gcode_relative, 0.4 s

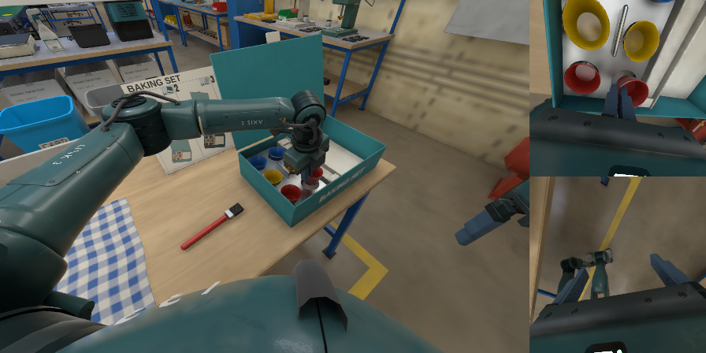R 321 -329 204, 1 0 -100, 0 -100 0, 110. L 506 -21 107, 14 -14 -98, 76 -62 20, 4. Base. Head 12 46. Camera 108 16 499, 68 14 -72, 20 -98 0

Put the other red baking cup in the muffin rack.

T2 G91 G1 X0.2 Y0.1 Z-20.9 A0.0 B0.0 C0.0 S3.9
